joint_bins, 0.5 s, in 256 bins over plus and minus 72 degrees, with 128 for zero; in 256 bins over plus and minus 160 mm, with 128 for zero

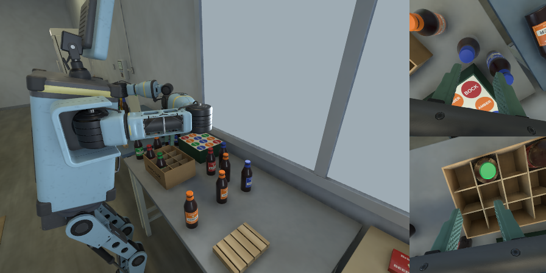R joints 101 20 -91 107 95 -89 87, 363 -33 998, -16 0 -99, -1 100 0, 47. L joints 100 44 -87 85 85 -94 -8, 528 298 996, -5 7 -100, 76 65 1, 47. Torso joints 488. Base. Camera -25 -883 1444, 54 73 -42, 80 -60 -3

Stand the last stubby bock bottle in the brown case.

127 132 125 95 123 129 91 108 128 128 128 128 128 128 128 109 128 128 128 128
